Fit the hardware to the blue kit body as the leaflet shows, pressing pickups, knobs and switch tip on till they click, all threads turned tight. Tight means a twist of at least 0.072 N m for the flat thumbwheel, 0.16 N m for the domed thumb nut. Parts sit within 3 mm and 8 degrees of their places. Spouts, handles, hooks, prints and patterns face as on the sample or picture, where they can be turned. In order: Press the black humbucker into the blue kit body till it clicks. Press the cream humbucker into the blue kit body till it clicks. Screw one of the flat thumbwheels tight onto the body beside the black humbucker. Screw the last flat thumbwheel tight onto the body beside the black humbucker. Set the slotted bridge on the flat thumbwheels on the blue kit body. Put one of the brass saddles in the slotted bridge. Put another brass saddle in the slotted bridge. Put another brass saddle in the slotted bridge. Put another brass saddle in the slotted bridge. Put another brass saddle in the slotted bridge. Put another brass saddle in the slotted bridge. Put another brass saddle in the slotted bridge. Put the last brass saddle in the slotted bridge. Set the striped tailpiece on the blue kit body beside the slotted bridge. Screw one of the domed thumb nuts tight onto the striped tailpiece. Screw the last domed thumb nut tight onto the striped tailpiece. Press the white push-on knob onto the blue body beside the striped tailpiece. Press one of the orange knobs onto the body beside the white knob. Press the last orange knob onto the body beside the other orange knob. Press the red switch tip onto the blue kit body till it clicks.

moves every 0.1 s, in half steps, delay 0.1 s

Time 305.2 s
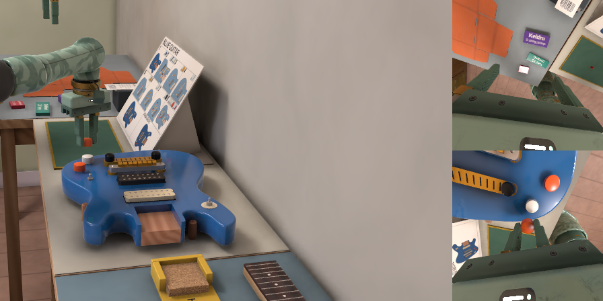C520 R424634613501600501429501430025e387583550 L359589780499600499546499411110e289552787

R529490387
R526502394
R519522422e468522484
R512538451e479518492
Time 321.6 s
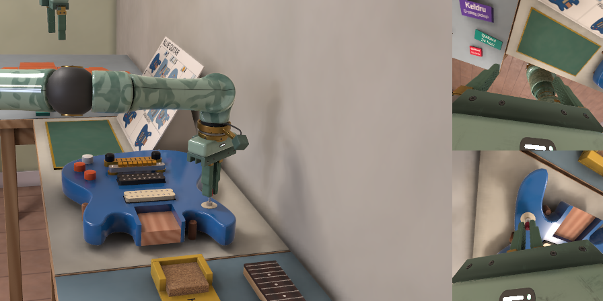C520 R500638559501600501441501419010e434578526 L380589715499600499546500411110e310552722

R500506500
R500504500
R498504500
R498506500
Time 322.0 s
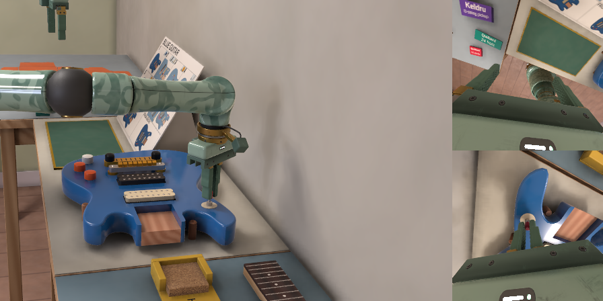C520 R500639559501600501441501419010e434578526 L380589715499600499546500411110e310552723

R498508500
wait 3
R500508500
hold
hold
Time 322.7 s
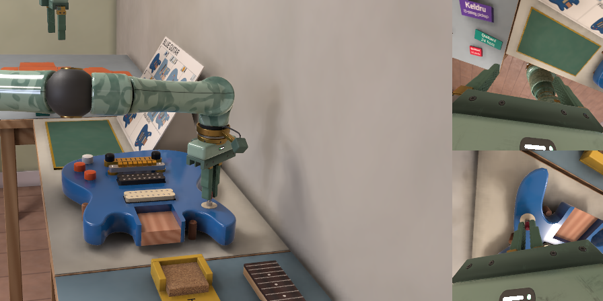C520 R500639559501600501441501419010e434579526 L380589715499600499546500411110e310552723

hold
R500502500
R500498500
R500492500
R500486500
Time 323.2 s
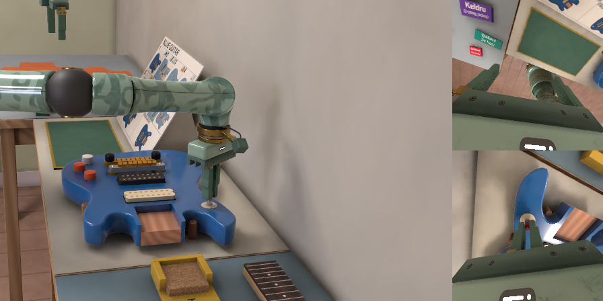C520 R500639559500600501441501419010e435579527 L380589715499600499546500411110e310552723

R498486500
R498494500
R498500500500500502500
R500500500
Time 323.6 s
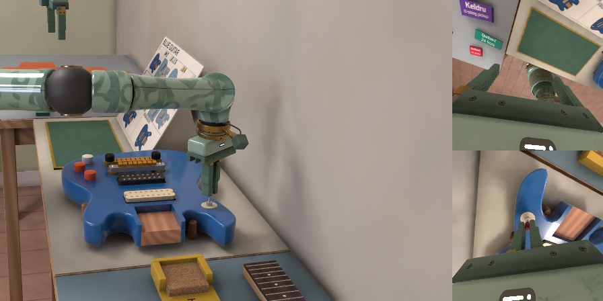C520 R500638559500600501441501419010e434578527 L380589715499600499546500411110e310552722

hold
hold
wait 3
R498502498
R498506498
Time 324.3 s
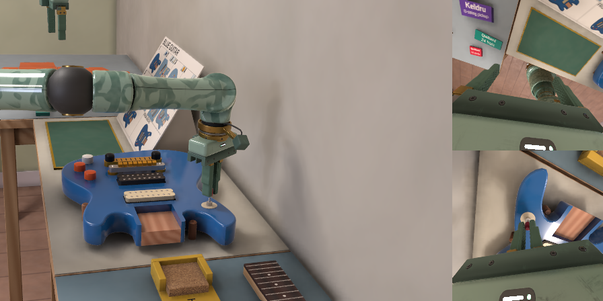C520 R500638559500600501441501419010e435578527 L380589715499600499546500411110e310552722

R498508500
R500506500
R500504500
R498504500
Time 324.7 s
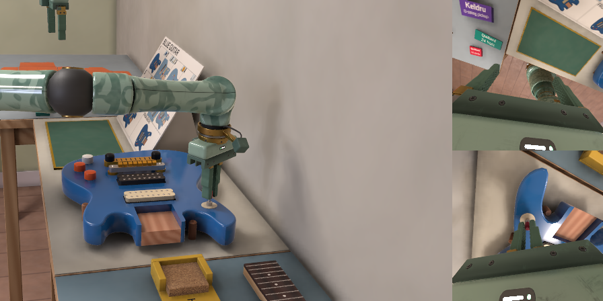C520 R500639559500600501441501419010e435578527 L380589715499600499546500411110e310552722

R498506500
R498508500
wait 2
R500508500
hold
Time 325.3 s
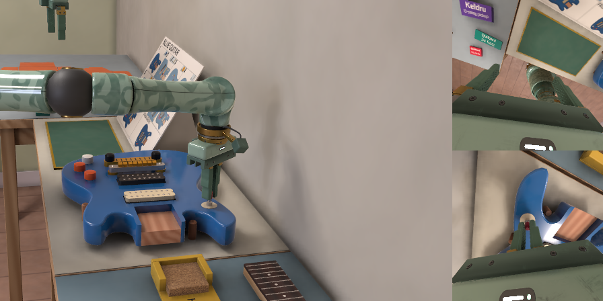C520 R500639559500600501441501419010e435579527 L380589715499600499546500411110e310552723

R498508500
R500506500
R500506498
R498506498
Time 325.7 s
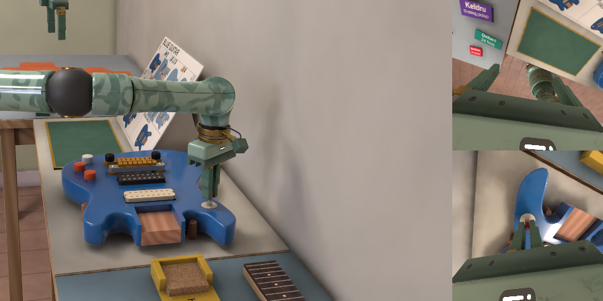C520 R500639559500600501441501419010e435579527 L380589715499600499546500411110e310552723

R496506498
R496508500
R498506502
R496506502
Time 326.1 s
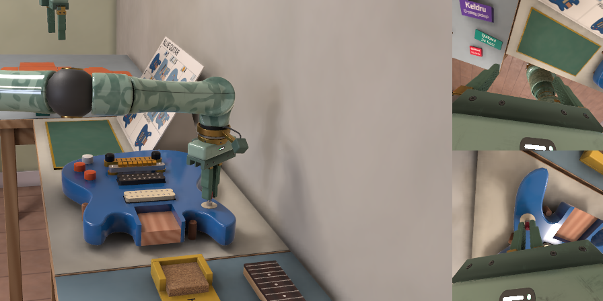C520 R500639559500600501441501419010e435579526 L380589715499600499546500411110e310552723

R498506502
hold
R500506504
R500506502
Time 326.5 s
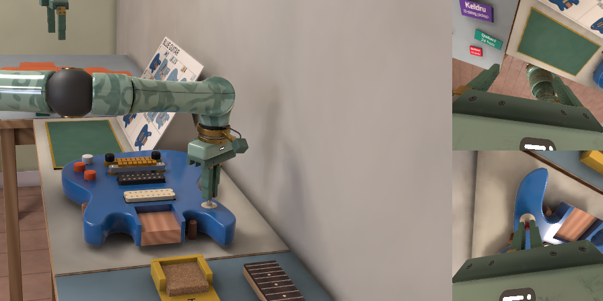C520 R500639559500600501441501419010e435579527 L380589715499600499546500411110e310552722

R502506500
hold
R502508500
R502506498
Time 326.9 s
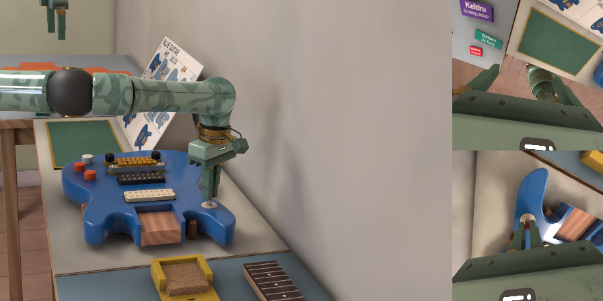C520 R500639559500600501441500419010e435579528 L380589715499600499546500411110e310552722

hold
R500508496
R498508496
R499506494
R496506496
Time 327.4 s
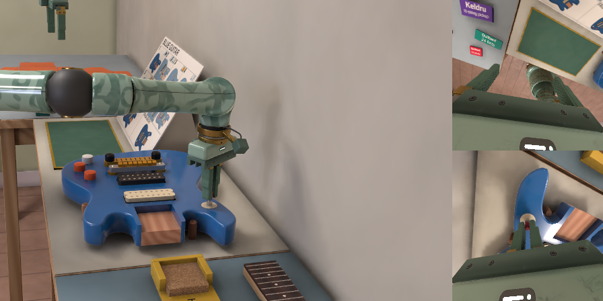C520 R500639559500600501441501419010e435579527 L380589715499600499546500411110e310552723

R496508496
R494508495
R492508497
R492506497
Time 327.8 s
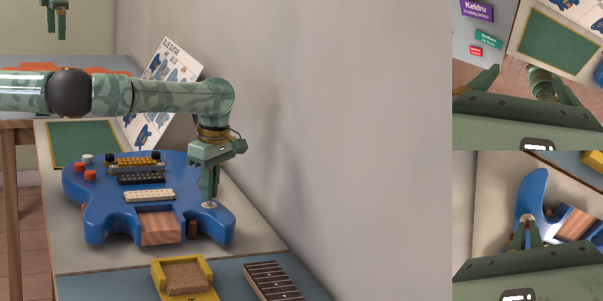C520 R500639559501600501441502419010e434579526 L380589715499600499546500411110e310552723

R492506499
R492508501
R492506503
hold
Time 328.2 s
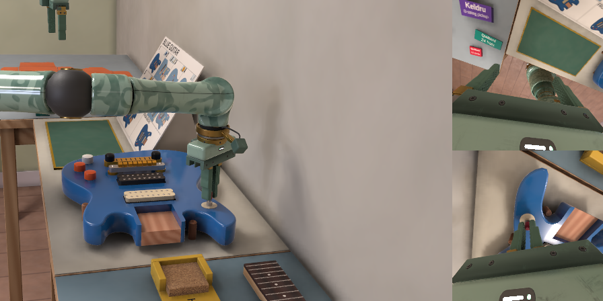C520 R500639559501600501441502419010e434579525 L380589715499600499546500411110e311552722

R494506503
R496506504
R498506502
R500506500
R502506500
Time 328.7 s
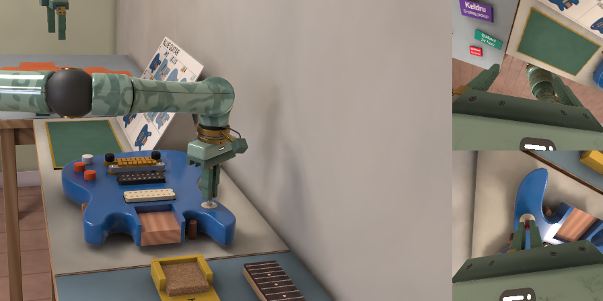C520 R500640559501600501441501419010e435579527 L380589715499600499546500411110e310552722

hold
R502508498
hold
R504506500
hold
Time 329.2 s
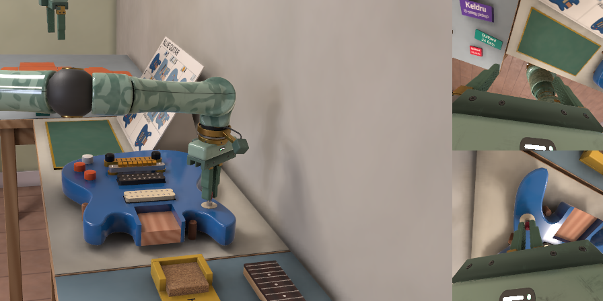C520 R500640559500600501441501419010e435579527 L380589715499600499546500411110e310552723

R506508501
R506508499
R508506499
R510506497
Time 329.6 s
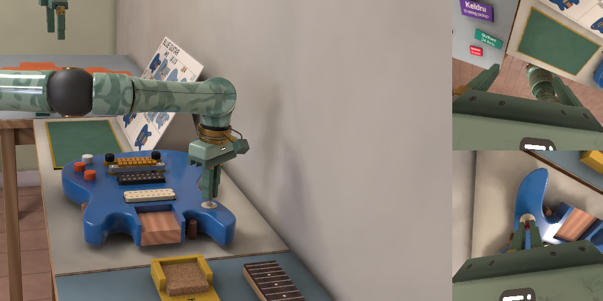C520 R500640559499600501441500419010e435579528 L379589715500600499546499411110e310552722

R511508495
R507508495
R500502500500500500500
hold
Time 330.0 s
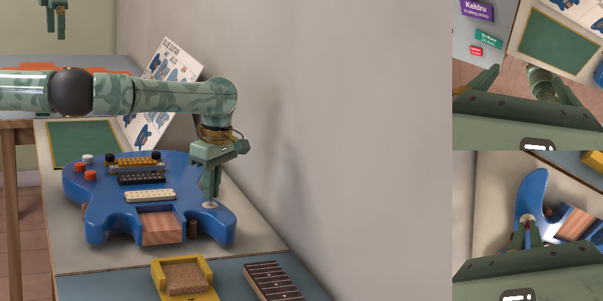C520 R501640559499600501441500419010e435579529 L380589715499600499546500411110e310552723

hold
hold
hold
R500496498
R500492498
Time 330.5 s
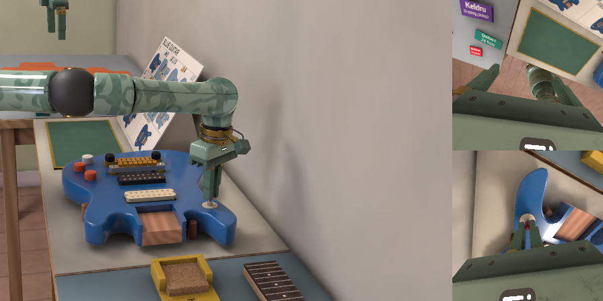C520 R501640559498600501441500419010e435579529 L380589715499600499546500411110e310552722

R498488500500500498500
R498488500498500496500
R496494500
R498498498500500498500
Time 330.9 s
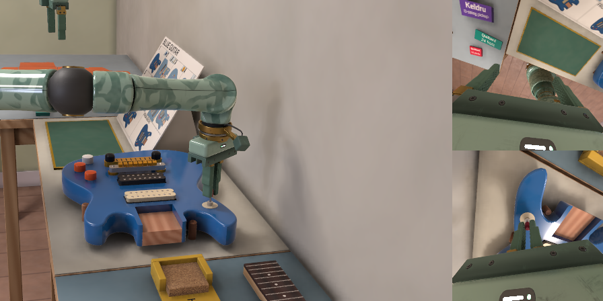C520 R500638559500600501441501419010e435578528 L380589715499600499546500411110e310552722

hold
hold
hold
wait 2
R498502502
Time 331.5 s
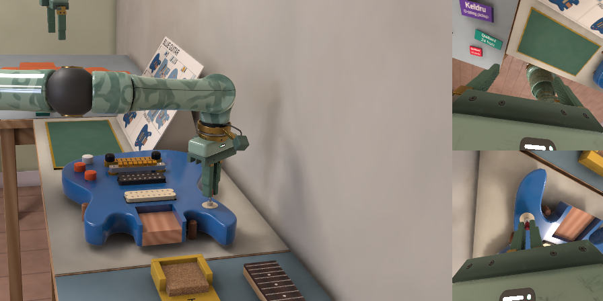C520 R500638559500600501441501419010e434578527 L380589715499600499546500411110e310552722

R498506502
R500506502
R500506500
R498506500
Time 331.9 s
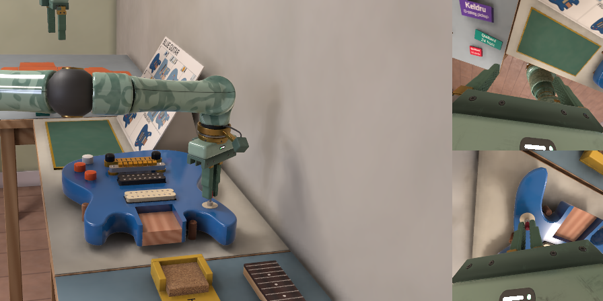C520 R500639559500600501441501419010e435578527 L380589715499600499546500411110e310552722

hold
R498508500
R498510500
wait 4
R498512500
hold
hold
hold
R498510500
hold
R500508500
R498508498
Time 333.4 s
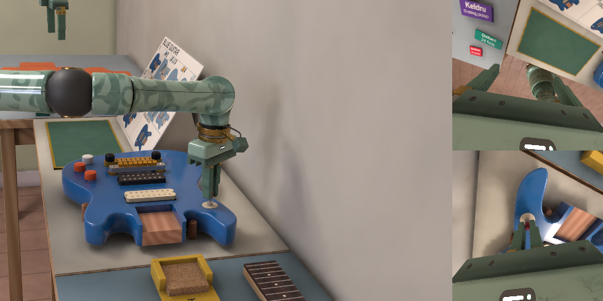C520 R500639559501600501441501419010e435579527 L380589715499600499546500411110e310552723

hold
R496506500
R498506500
hold
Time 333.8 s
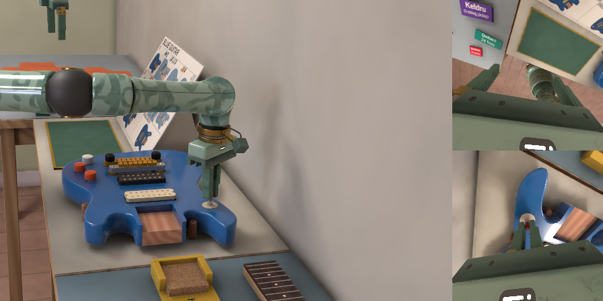C520 R500639559501600501441501419010e435579527 L380589715499600499546500411110e310552723

hold
hold
R498508498
R498510498
hold
R498512500
R498510500
hold
R498508498
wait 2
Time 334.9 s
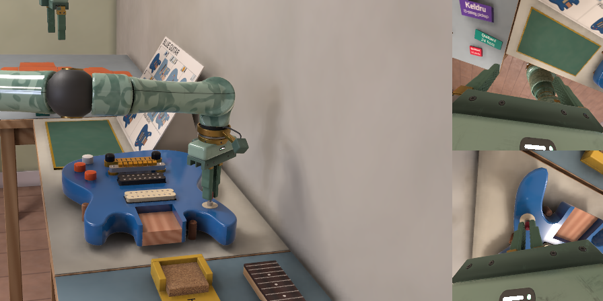C520 R500639559501600501441502419010e435579527 L380589715499600499546500411110e310552723

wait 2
R500506500
R500508498
R498508496
R496508498
hold
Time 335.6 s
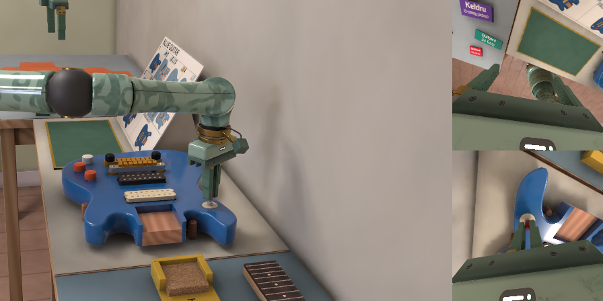C520 R500639559501600501441502419010e435579527 L380589715499600499546500411110e310552722

R496508500500500502500
hold
R498506502
hold
R498508502
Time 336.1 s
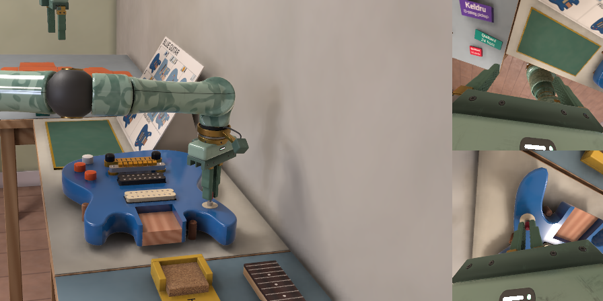C520 R500639559501600501441501419010e435579527 L380589715499600499546500411110e310552722

R500508500
hold
R502508500
hold
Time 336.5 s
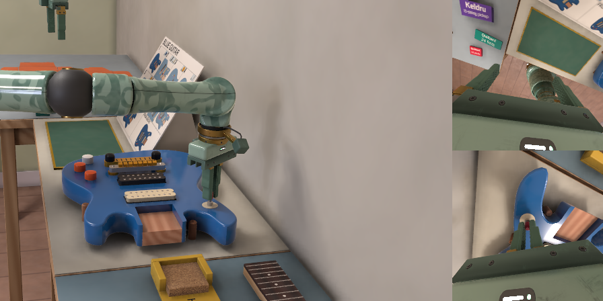C520 R500639559500600501441501419010e435579528 L380589715499600499546500411110e310552723

R502506496
R500508496
hold
R499508494
